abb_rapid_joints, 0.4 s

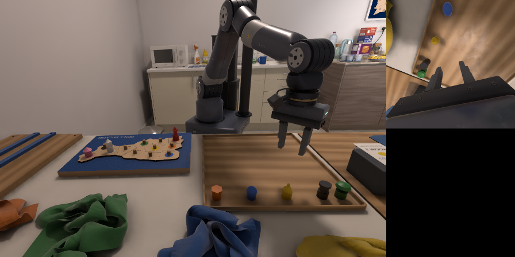R joints -47 45 60 0 75 66, 438 404 913, -1 -1 -100, -33 -95 1, 43. Torso joints 421. Base. Camera 944 394 1170, -80 -45 -40, -47 88 -4
MoveAbsJ [-46.9,45.3,59.8,0.0,75.4,65.9], vmax, fine, tool0;
g_MoveTo 42.9;
Set_torso [421.0];
Set_base [0.0,0.0,0.0];

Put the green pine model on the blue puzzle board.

MoveAbsJ [-52.0,60.4,34.3,0.1,85.4,70.5], vmax, fine, tool0;
